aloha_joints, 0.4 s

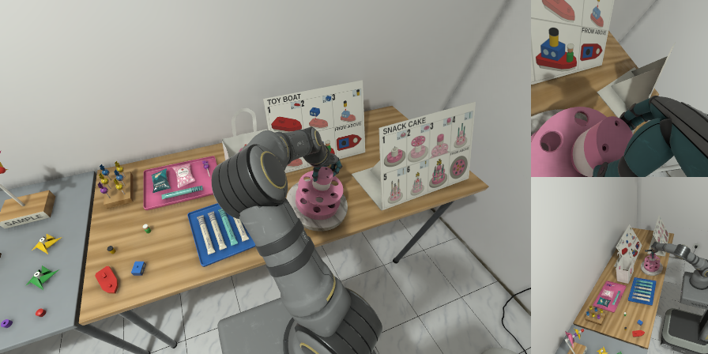R joints -30 46 -61 105 11 32 58, 472 -224 166, 1 1 -100, 14 -99 -1, 51, tips 12 7 104, 17 71 105, 3 69 105. Torso joints 564. Base. Camera 13 133 775, 63 -22 -75, -33 -94 0
[-0.528, 0.805, -1.062, 1.829, 0.195, 0.553, 1.020, 0.63, 0.012, 0.007, 0.104, 0.017, 0.071, 0.105, 0.003, 0.069, 0.105, 0.564, 0.000, 0.000, 0.000]

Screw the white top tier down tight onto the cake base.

[-0.517, 0.974, -1.117, 1.641, 0.257, 0.858, 1.303, 0.45, 0.017, 0.032, 0.100, 0.016, 0.055, 0.103, 0.004, 0.063, 0.104, 0.565, 0.000, 0.000, 0.000]
